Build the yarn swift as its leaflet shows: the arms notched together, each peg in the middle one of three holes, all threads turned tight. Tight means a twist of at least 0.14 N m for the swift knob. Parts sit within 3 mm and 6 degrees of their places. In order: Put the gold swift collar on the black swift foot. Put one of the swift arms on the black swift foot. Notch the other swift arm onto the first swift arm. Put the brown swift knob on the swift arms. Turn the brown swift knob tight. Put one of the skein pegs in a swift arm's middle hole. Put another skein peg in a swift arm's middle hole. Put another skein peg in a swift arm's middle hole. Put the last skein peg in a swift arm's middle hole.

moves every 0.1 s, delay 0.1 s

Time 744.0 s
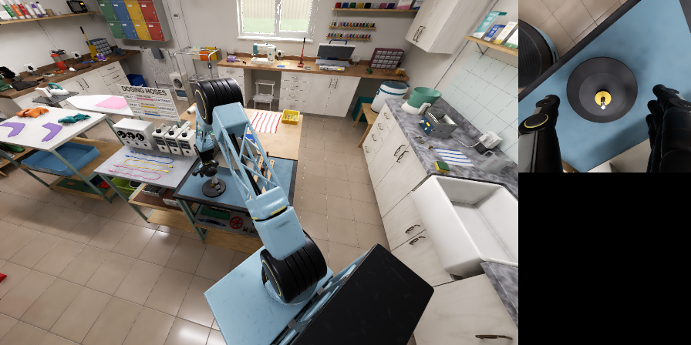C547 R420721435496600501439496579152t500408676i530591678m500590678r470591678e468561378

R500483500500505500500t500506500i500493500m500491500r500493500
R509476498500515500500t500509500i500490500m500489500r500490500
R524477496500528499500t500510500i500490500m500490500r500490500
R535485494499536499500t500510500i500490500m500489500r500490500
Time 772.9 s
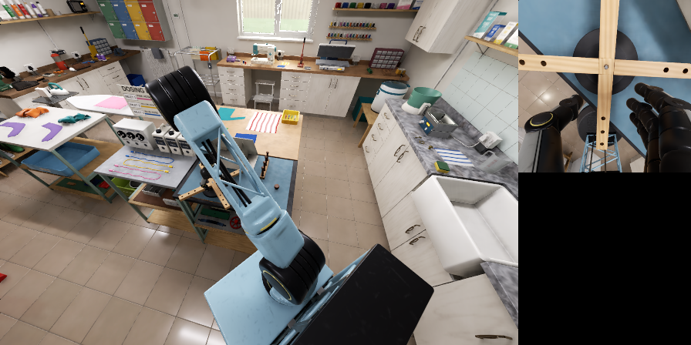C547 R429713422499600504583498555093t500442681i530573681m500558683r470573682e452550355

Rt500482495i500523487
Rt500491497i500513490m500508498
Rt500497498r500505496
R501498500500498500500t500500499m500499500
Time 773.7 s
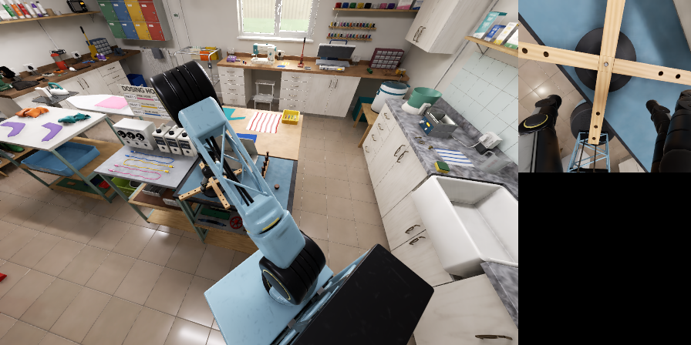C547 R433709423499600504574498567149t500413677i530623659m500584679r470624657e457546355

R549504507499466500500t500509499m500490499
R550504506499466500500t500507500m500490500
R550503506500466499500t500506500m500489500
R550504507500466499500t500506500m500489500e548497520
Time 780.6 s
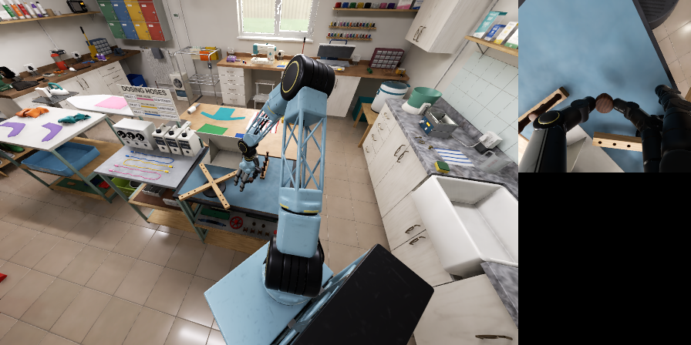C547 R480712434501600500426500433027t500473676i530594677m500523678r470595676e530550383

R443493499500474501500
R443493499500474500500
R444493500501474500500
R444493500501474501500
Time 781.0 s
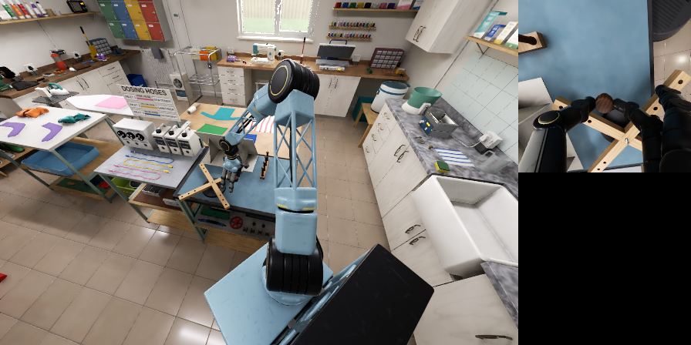C547 R456709434500600500457500410027t500473676i530594677m500523678r470595676e522554387

R444493500500474501500
R444493500500475500500
R444494499501475500500
R447499499501475500500e476522512
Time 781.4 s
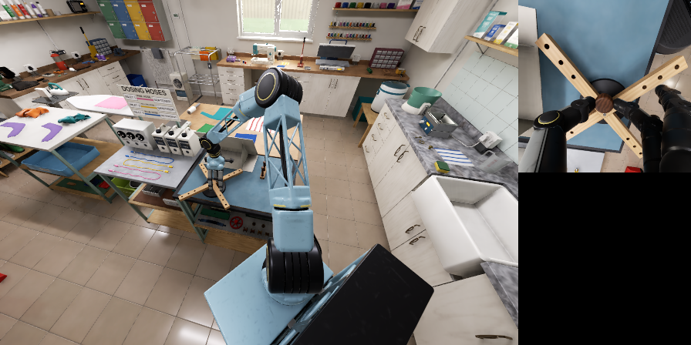C547 R433706434500600500494500400027t500473676i530594677m500523678r470595676e512561391

R454504499500477500500
R471513500500485501500
R487517500501493501500
R498513500
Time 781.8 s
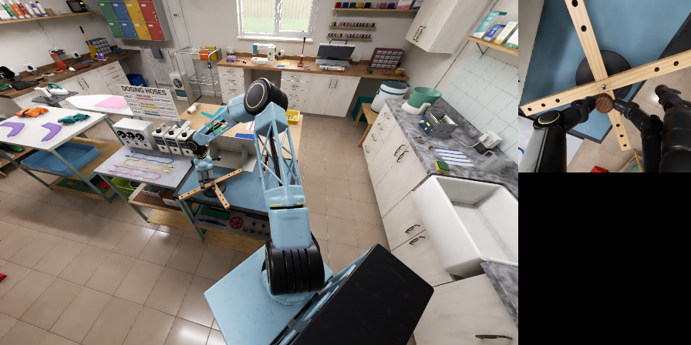C547 R417709434500600500522500402027t500473676i530594677m500523678r470595676e503570396

R500505500
hold
hold
hold
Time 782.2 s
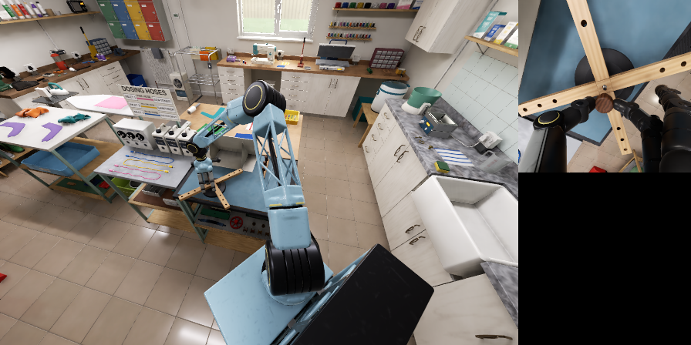C547 R416711434499600501523501403027t500473676i530594677m500523678r470595676e502572397

hold
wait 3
R508501501
R514502503500500499500
R512502503
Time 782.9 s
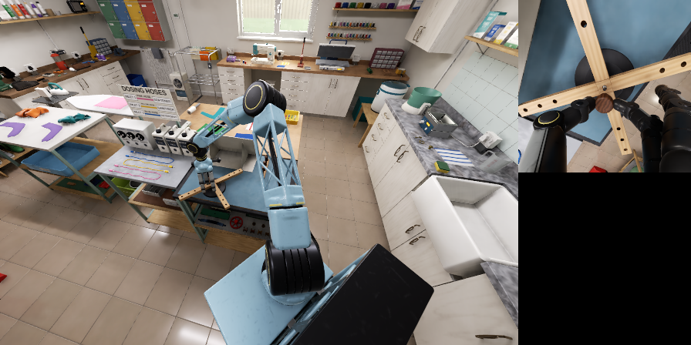C547 R417712434499600501522501403027t500473676i530594677m500523678r470595676e503571397

R504502501
R500505500
R500506500
R500505500
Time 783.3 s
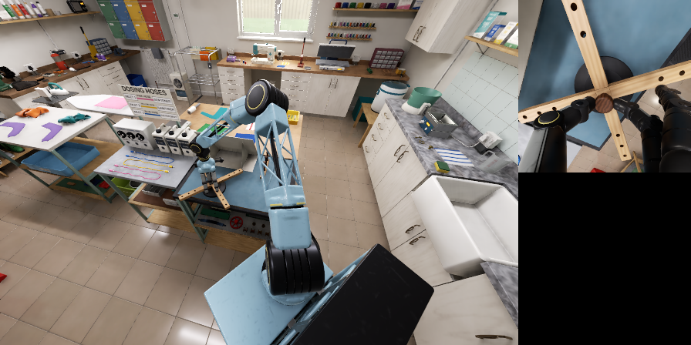C547 R420713435500600501522501403027t500473676i530594677m500523678r470595676e504572397

R500502500
hold
hold
R499501499500518500500
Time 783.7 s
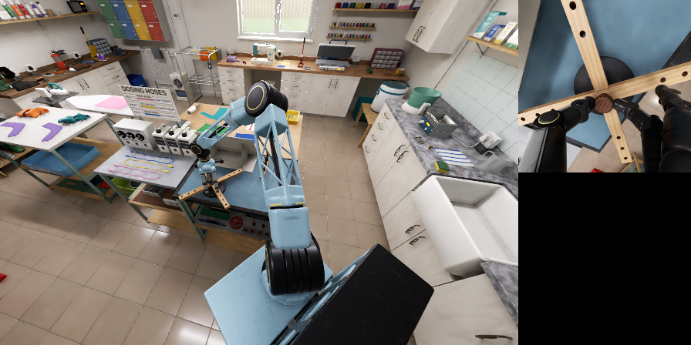C547 R420714435500600501522501403027t500473676i530594677m500523678r470595676e503572398

R499501499500537500500
R499501499500547500500
R499501500500548501500e484491491
R499501500500549501500
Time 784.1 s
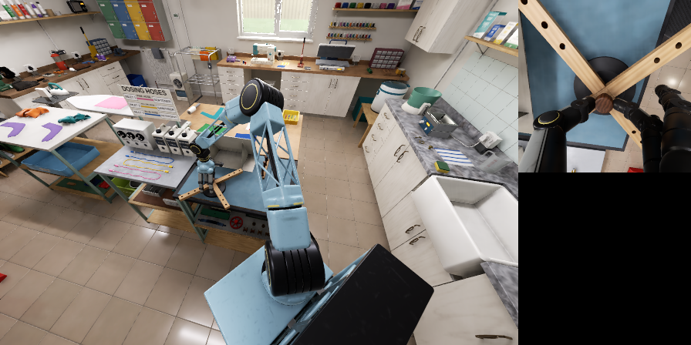C547 R420714435501600501479501402027t500473676i530594677m500523678r470595676e498569395

R499501500500549500500
R499501500500550500500
R499501500500550500500
R499501500500550500500m500484495
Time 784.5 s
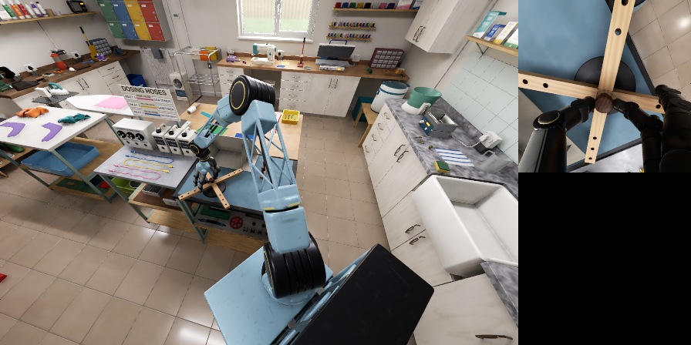C547 R420714435501600501419501441027t500473676i530594677m500523678r470595676e491564390

R499501500500551500500
R499501500500551500500
R499501500500552501500
R499501500500552500500e481495489
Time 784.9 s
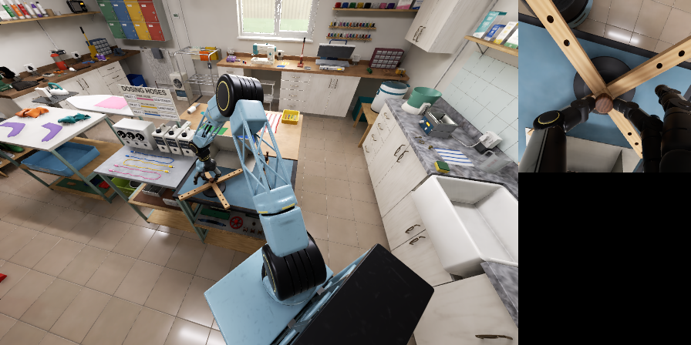C547 R420714435501600500401501512027t500473676i530594677m500523678r470595676e481561384

R499500500500552500500
R500501500500553500500
R500501500501555500500
R500501500500555500500
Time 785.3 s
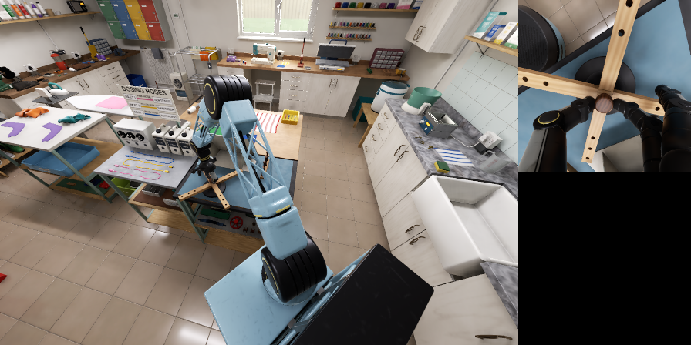C547 R420714435500600499438501578027t500473676i530594677m500523678r470595676e473559379

R500501500500555500500
R501500500500555500500
R501500500501555500500
R500501499501554500500
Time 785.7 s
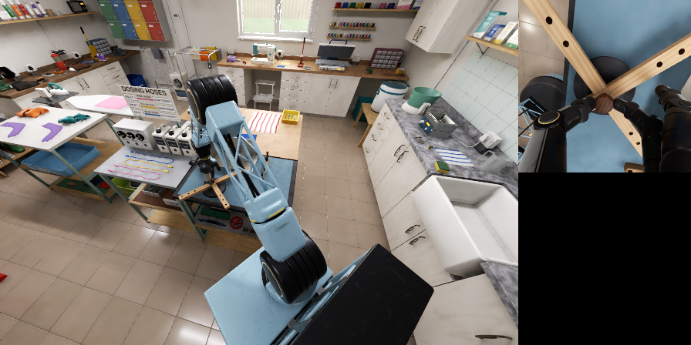C547 R420714435500600499515501599027t500473676i530594677m500523678r470595676e463558373

R500501499500554500500
R500501499500554500500
R500500499500553500500
R500500499500552500500e480504486
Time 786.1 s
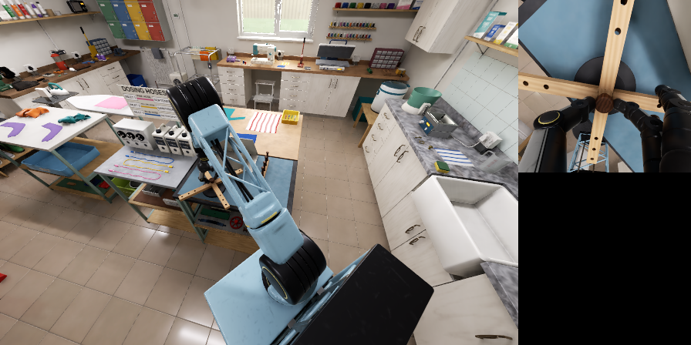C547 R421715435499600499582501557027t500473676i530594677m500523678r470595676e454558366

R500501499500552500500
R499501498500552500500
R499500498500551500500
R499501498500550500500
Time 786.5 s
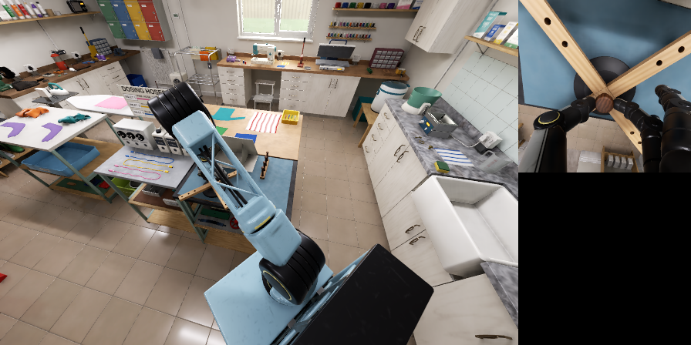C547 R421715435499600500599501483027t500474676i530594677m500523678r470595676e445560359

R499501498500550500500
R498500498500549500500
R498501498500541500500
R498501498500530500500
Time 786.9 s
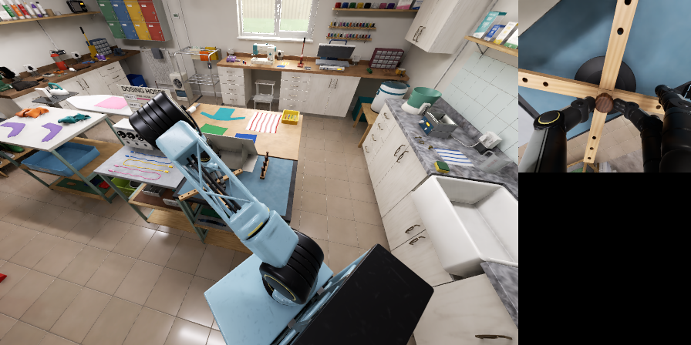C547 R421715435499600501561501421027t500473676i530594677m500523678r470595676e436564352

R498500498500523500500
R499500498500520500500
R499501498499520500500
R499501498499517500500e482515487
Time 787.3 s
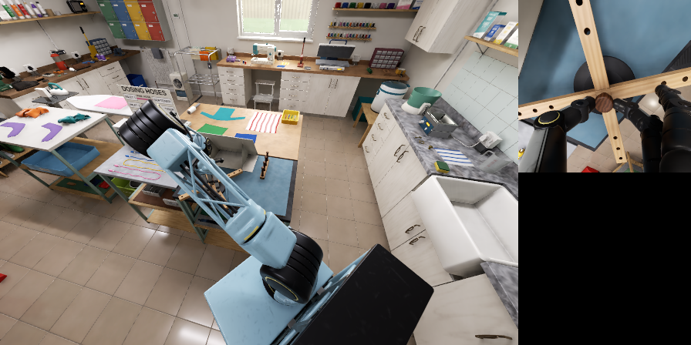C547 R420715435500600501526501403027t500473676i530594677m500523678r470595676e431567349

R498501499500509500500
hold
R500501499500500500500
R499501499
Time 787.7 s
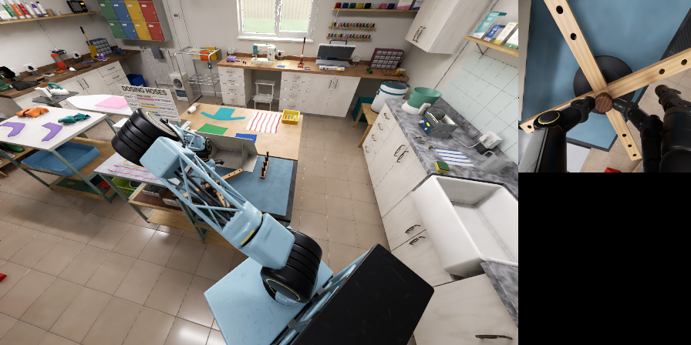C547 R421714435500600501509501400027t500473676i530594677m500523678r470595676e426571345

hold
Rt500507497m500491497
R499501499499497500500t500501500m500498500e496504498
R499501499500496500500t500499500m500501500e494505496
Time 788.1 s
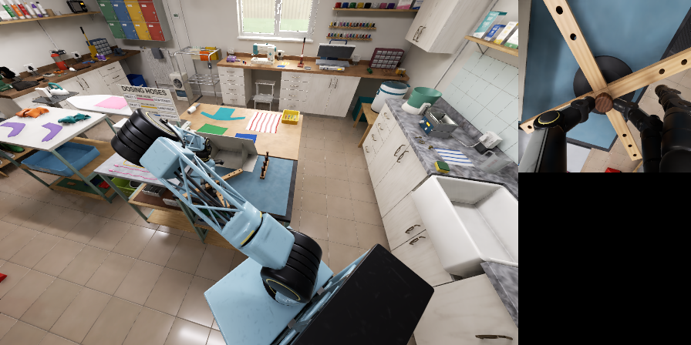C547 R420714435500600501509501400027t500473676i530594677m500523678r470595676e426571345

R499501499500496500500e494505495
R501501499500490500500t500499500m500501500e498502499
R501500500500474500500m500501500
R501500500500461500500t500497500m500504500
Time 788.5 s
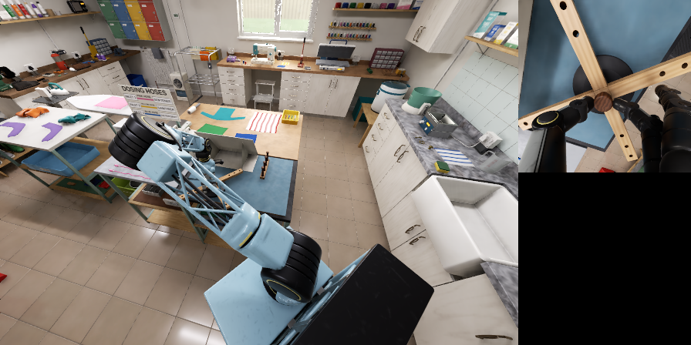C547 R420715434500600501517501402031t500470676i530594677m500524678r470595676e424573344

R502499501500454500500t500493500i500514493m500508500r500514493
R501500501500452500500i500519489r500517491
R501500501500452500500t500497500i500523486r500517490
R501500501500452500500i500516489r500516489
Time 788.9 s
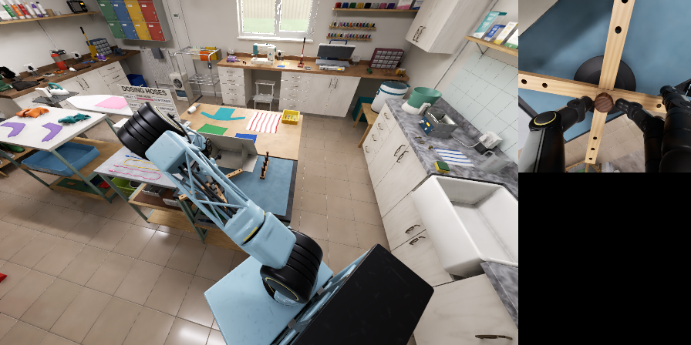C547 R420715435499600501573501431042t500465676i530605671m500530678r470605671e431567349

R500499500500452500500t500501500i500511491r500514490
R500499501500452500500i500506495r500510492
R500500500500451500500i500505496
R501500501500449500500
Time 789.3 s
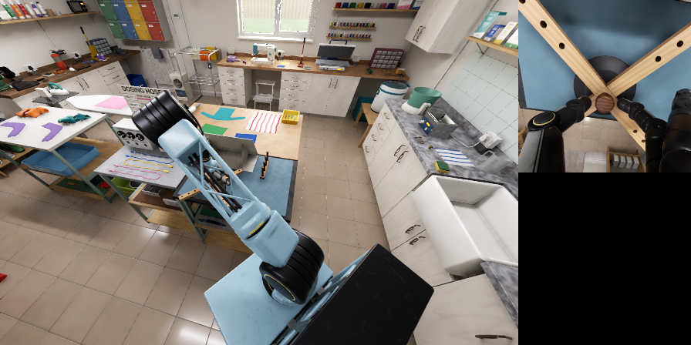C547 R420715435499600500600501496044t500465676i530620661m500532678r470622659e439563355

R501499500500448500500r500502498
R500500500500448500500i500501499
R499500500500448500500r500502498
R499500500499448500500r500503497
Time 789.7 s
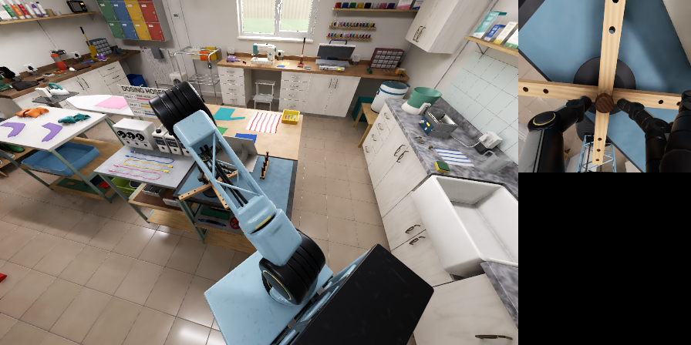C547 R420715435500600500575500567044t500465676i530625657m500532678r470622659e448560362

R500499501499447500500
R500500501500446500500
R500500500500446500500r500504496
R500500500500446500500
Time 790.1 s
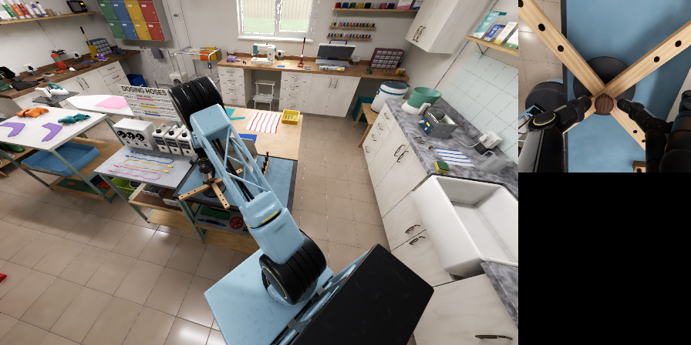C547 R420715435500600500505500600044t500465676i530625657m500532678r470622660e457558368

R500500500499445500500
R500500500499445500500
R500500500500446500500
R500500499500446500500
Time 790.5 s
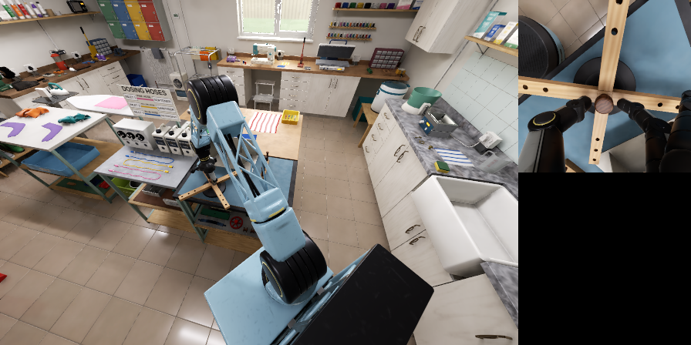C547 R420715435501600499430501572044t500465676i530625657m500532678r470622659e466558375

R500500499500447500500
R500500500500448500500
R501500500500448500500
R500500499499448500500
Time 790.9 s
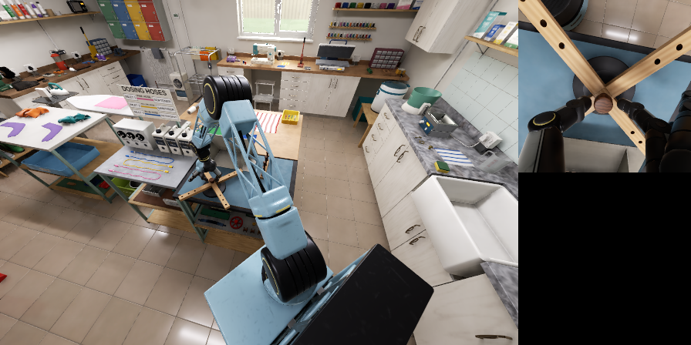C547 R420715435501600500400501500044t500465676i530625657m500532678r470622659e475559381

R500500499499449499500
R500500500500450500500
R501500499500450500500
R502501499500450500500
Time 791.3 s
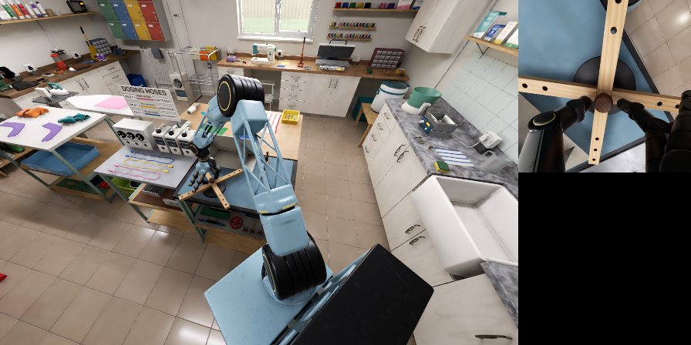C547 R420715435501600500428501431044t500465676i530625657m500532678r470622659e484562386

R501501500500451500500
R501500500500452500500
R500500500500453500500
R500500500500466500500
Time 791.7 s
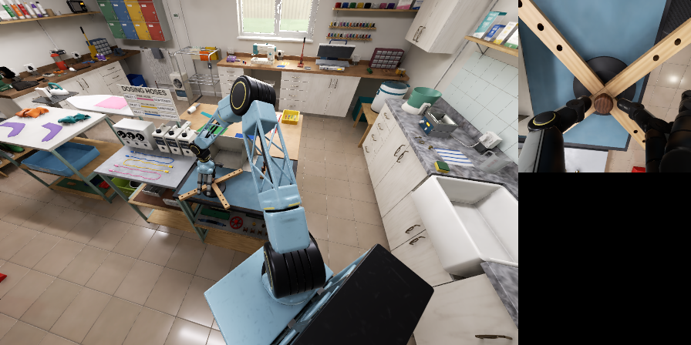C547 R420715434500600501493501400044t500465676i530625657m500532678r470622659e493566392

hold
R500500500500498500500
hold
R500500500t500502500m500499500r500503497
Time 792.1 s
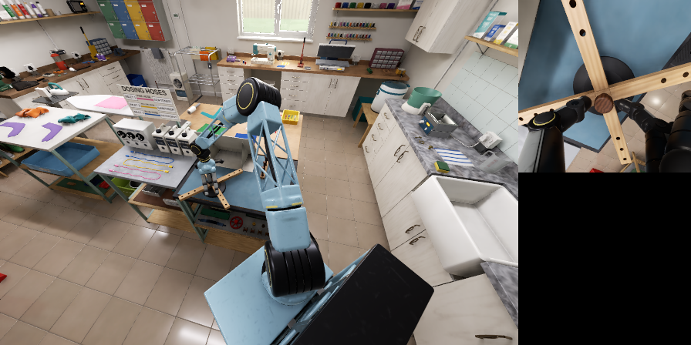C547 R420715434500600501523501403044t500465676i530625657m500532678r470622659e497568394

Rt500505500m500495500
Rt500506500m500494500
Rt500506500m500494500r500503497
Rt500506500m500494500
Rt500503500m500494500
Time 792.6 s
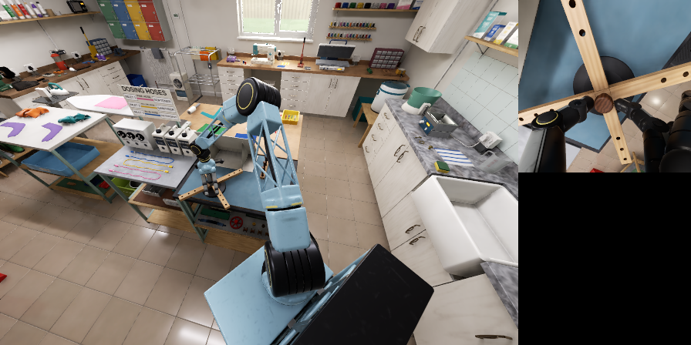C547 R420715434500600501523501403034t500470676i530625657m500527678r470621660e497568394

Rt500501500m500494500
Rt500505498i500499501m500494498r500503497
Rt500510497i500495504m500488496r500500499
Rt500514495i500493506m500482493r500496503
Ri500493506r500494505
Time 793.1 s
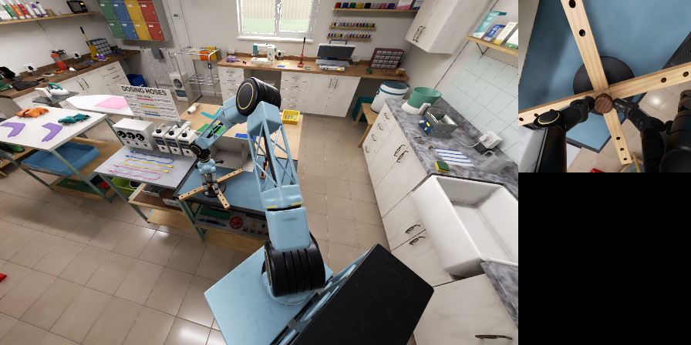C547 R420715434500600501523501403028t500472676i530622659m500524678r470618663e497568394

R500500500500514500500t500514496i500492506m500482493r500495504
R500499500500533500500i500492506r500496503
R500499499500545500500i500492506
R500499500500549500500i500492505r500497502
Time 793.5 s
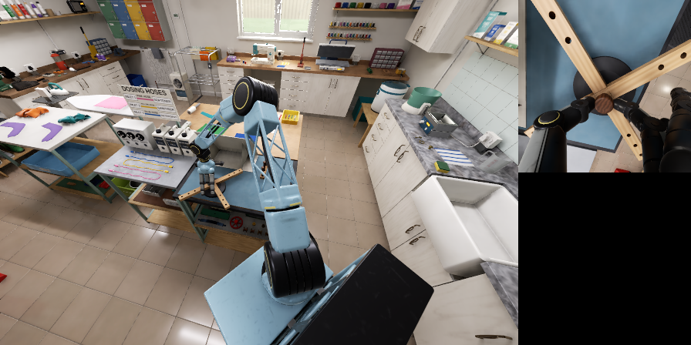C547 R420715435500600501492501400027t500473676i530613667m500523678r470611668e494566392

R500499500500550500500i500492505
R500499500500551500500
R500499500500550500500i500494503r500499501
R500499500501551500500
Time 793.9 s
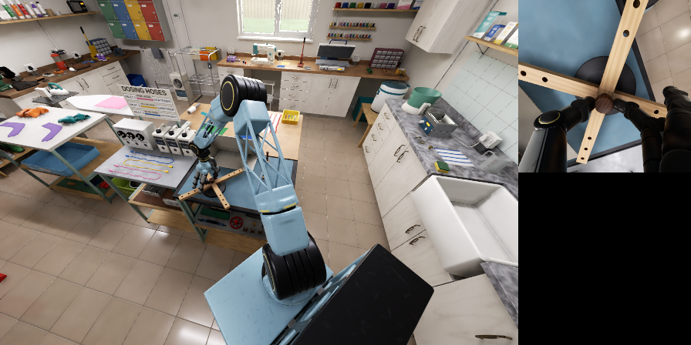C547 R420715435501600500426500432027t500473676i530604672m500524678r470609670e485562387

R500499500501551500500i500495502m500481493
R499499500500552500500i500495502
R500499500500552500500
R500499500500552500500i500496502
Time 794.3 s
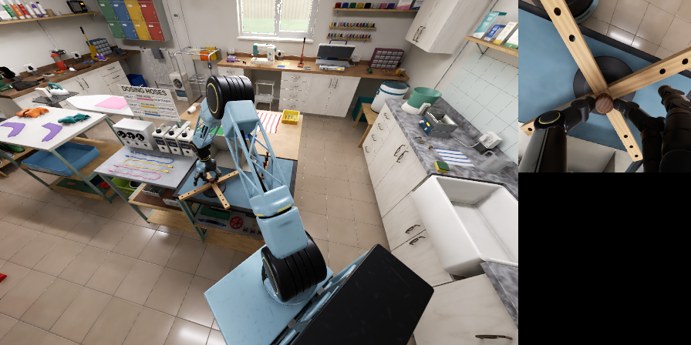C547 R420715435501600500400501503027t500473676i530598675m500524678r470606671e476560381

R500499500500553500500
R500499500500555500500
R500499500500555500500
R500499500501555500500
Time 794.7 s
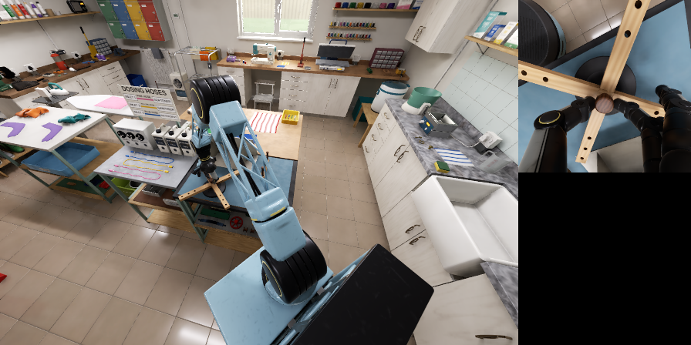C547 R420715435500600499432501574027t500473676i530595676m500524678r470606672e467558375

R500499500501554500500
R500499500500554500500
R501499500500555500500
R501499500500555500500
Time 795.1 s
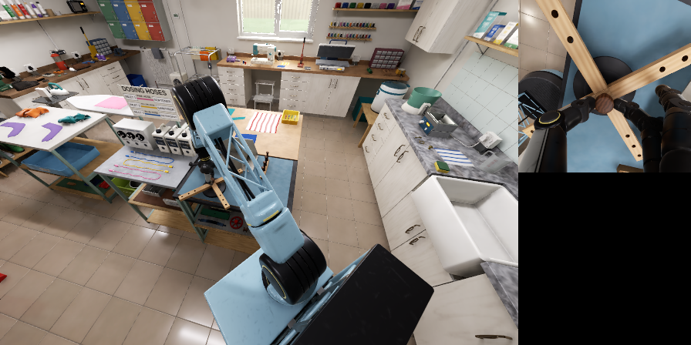C547 R421715435500600499507501600027t500473676i530595676m500524678r470606672e457558369

R501499500500554500500
R501499500500553500500
R501499500500552500500
R501499500500552499500
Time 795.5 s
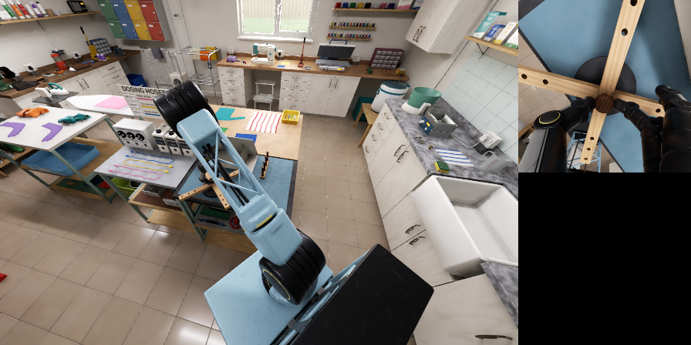C547 R421715435499600499576502564027t500473676i530595676m500524678r470606672e448560362

R501499500500552499500
R501499500501551500500
R501499500501550500500
R501499500500549500500
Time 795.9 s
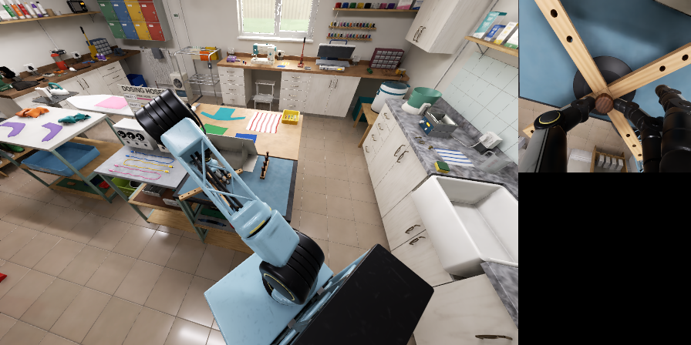C547 R421715435499600500600501494027t500473676i530595676m500523678r470606672e439563356

R501499500500548500500
R501499500500547500500
R501499500500547499500
R501499500500547499500
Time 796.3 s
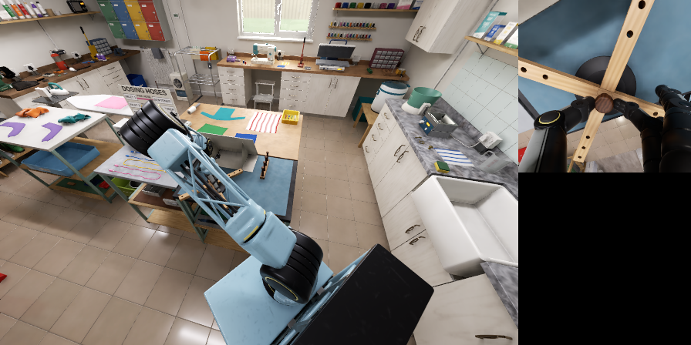C547 R421715435499600501571501430027t500473676i530595676m500523678r470606672e431567350

R501499500500547500500
R501500500500545500500
R501499500500529500500
hold
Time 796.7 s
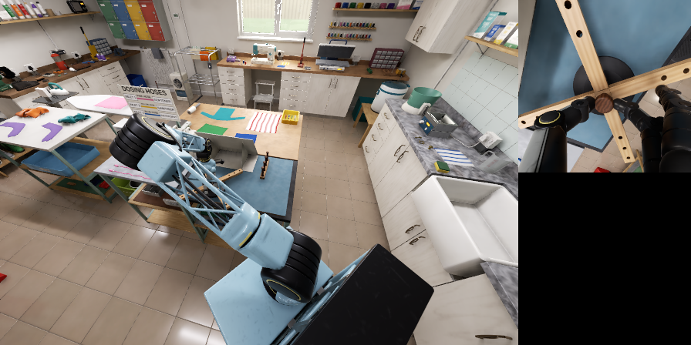C547 R421715435500600501513501401027t500473676i530595676m500524678r470606672e424573344

R501500500500501500500
hold
R501499499t500510497m500485495
R501499499500498500500t500504499m500494498r500501500
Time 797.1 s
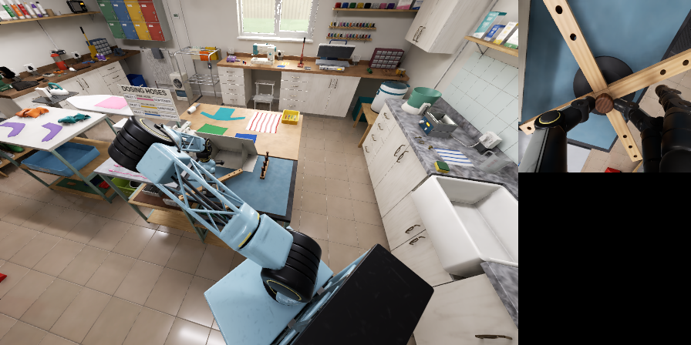C547 R421715435500600501509501400027t500473676i530595676m500524678r470606672e423574343

Rt500499500m500501500
R501500500500497500500
R500500500500495500500t500499500m500501500r500500501
R500500500500481499500r500498502
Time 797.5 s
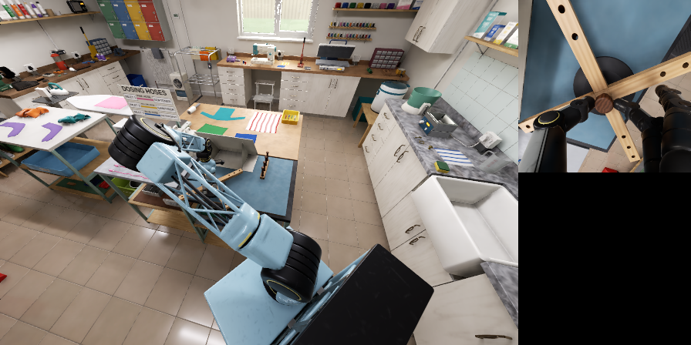C547 R421715435500600501513501401031t500471677i530595676m500525678r470606671e423574344

R500500499500465499500t500498500m500502500r500499501
R501500500500455500500t500494499i500509496m500506499r500506496
R501499500499453500500t500492499i500517491m500506500r500508494
R501500500500452500500t500495499i500519489m500505500r500514490
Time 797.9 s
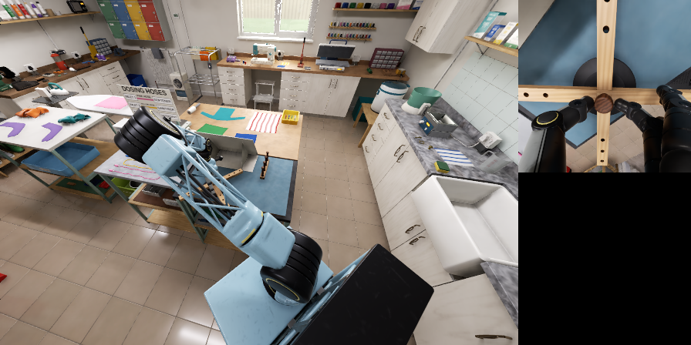C547 R421715435500600501560501420037t500468676i530599675m500529678r470607671e428570347

R500500500500452500500t500498500i500515490r500510493
R501499501500452500500t500501500i500512491m500501500r500509493
R500499501500452500500i500510492r500505496
R500500500500451500500i500508494r500508493
